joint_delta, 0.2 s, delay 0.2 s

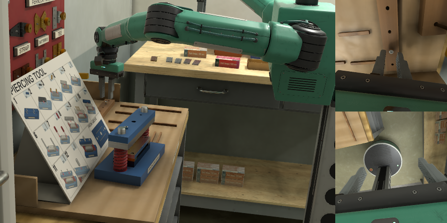R joints 120 51 -86 124 -59 101 -104, 409 -204 341, 0 1 -100, 0 -100 -1, 110. L joints 98 11 -113 67 -74 73 -51, 702 35 68, 0 -1 -100, 97 -23 0, 23. Torso joints 614. Base. Camera 253 1670 566, 13 -94 -31, -99 -16 6

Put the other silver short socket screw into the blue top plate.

L485498495496491487500500 B500500500
